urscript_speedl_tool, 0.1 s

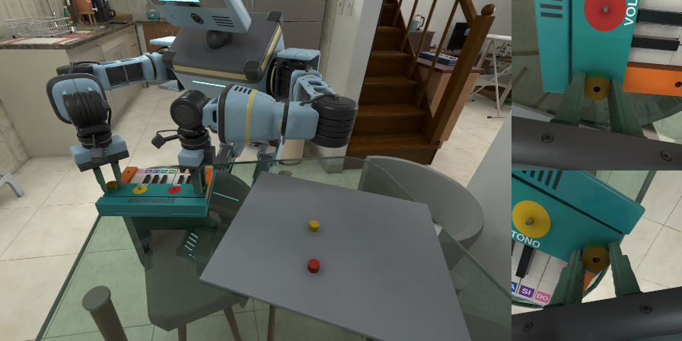R -369 421 558, 0 100 0, -75 0 -67, 27. L -137 418 558, 0 100 0, 13 0 99, 26. Base. Camera 479, 1 55 83, 100 -2 0

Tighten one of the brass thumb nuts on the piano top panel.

speedl(in_tool([0.000, 0.000, 0.000, 0.00, -0.01, 2.08]), a=5) # right
rq_move(216) # right
speedl(in_tool([0.000, 0.000, 0.000, -0.02, -0.01, 2.00]), a=5) # left
rq_move(218) # left
set_base([0.000, 0.000, 0.00])
